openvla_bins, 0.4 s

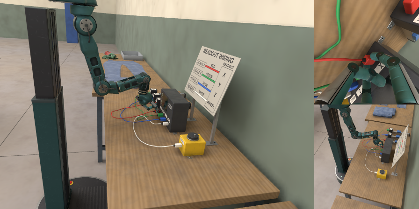R -14 42 1459, 54 70 47, 81 -59 -5, 28, tips 0 29 106, 16 9 154, -16 10 154. Base. Camera 620, 9 -93 -37

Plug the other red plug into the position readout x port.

134 128 130 128 128 128 23 128 128 128 128 128 128 128 128 128 128 128 128
